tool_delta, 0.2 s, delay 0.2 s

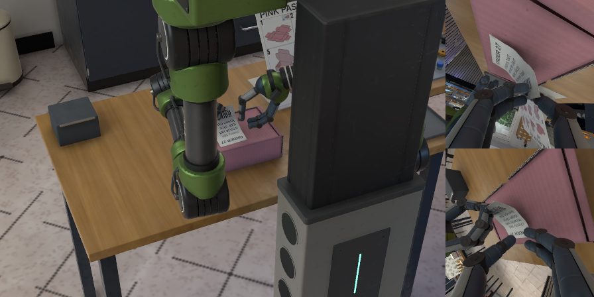R 50 1078 1504, -57 82 -6, 82 57 4, 13, tips 0 -15 146, 12 15 147, -12 15 147. L -25 1080 1534, 70 66 27, -56 27 78, 0, tips 0 17 146, 12 5 136, -12 5 138. Base. Camera 2009, -1 62 79, 100 1 0

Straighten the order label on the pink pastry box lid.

R500500499500500501500t500500500i500500500m500500500 L511508511498499503500t500489496i500508495m500507496 B500500500
